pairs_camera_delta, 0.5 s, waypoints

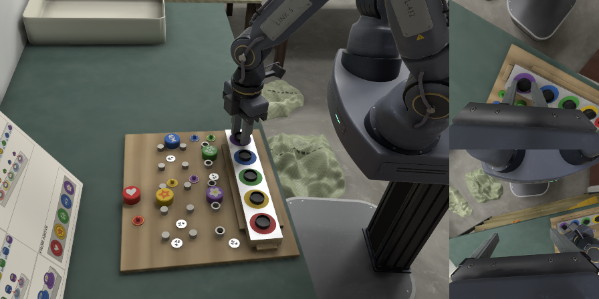R 167 -369 979, -7 74 67, -2 67 -74, 110. L 37 -36 983, -8 74 67, 51 60 -61, 29. Base. Camera 679, 7 -74 -67

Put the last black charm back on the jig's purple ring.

R: position x=+0 y=+0 z=+0 rotation rx=+0.1 ry=+0.0 rz=+0.0 | L: position x=-1 y=+2 z=+0 rotation rx=+0.0 ry=+0.0 rz=+0.0 grip=+15 | base forward=+0 left=+0 turn_left=+0.0
